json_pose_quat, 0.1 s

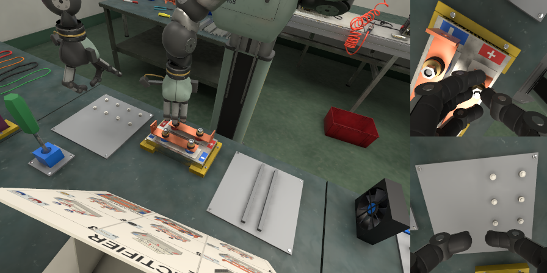R 554 -303 127, 1 0 -100, -100 1 -1, 13, tips 0 -16 129, 23 102 129, 0 14 130, -23 101 130. L 482 -47 89, -1 -2 -100, -90 -43 1, 8, tips 0 11 144, 23 -2 144, 0 -14 146, -23 0 144. Base. Camera 903 200 517, -66 -23 -72, -44 89 12
{"right": {"position": [0.554, -0.303, 0.127], "rotation": [0.003, -0.702, 0.712, -0.003], "gripper": 0.013, "thumb": [0.000, -0.016, 0.129], "index": [0.023, 0.102, 0.129], "middle": [0.000, 0.014, 0.130], "ring": [-0.023, 0.101, 0.130]}, "left": {"position": [0.482, -0.047, 0.089], "rotation": [0.009, 0.845, -0.535, 0.001], "gripper": 0.008, "thumb": [0.000, 0.011, 0.144], "index": [0.023, -0.002, 0.144], "middle": [0.000, -0.014, 0.146], "ring": [-0.023, 0.000, 0.144]}, "base": [0.000, 0.000, 0.000]}

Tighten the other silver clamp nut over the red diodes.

{"right": {"position": [0.554, -0.304, 0.127], "thumb": [0.000, -0.016, 0.128], "index": [0.023, 0.102, 0.130], "ring": [-0.023, 0.102, 0.129]}, "left": {"position": [0.483, -0.048, 0.088], "rotation": [0.010, 0.715, -0.699, 0.004], "thumb": [0.000, 0.012, 0.144], "index": [0.023, -0.003, 0.144], "middle": [0.000, -0.015, 0.146], "ring": [-0.023, -0.001, 0.145]}}
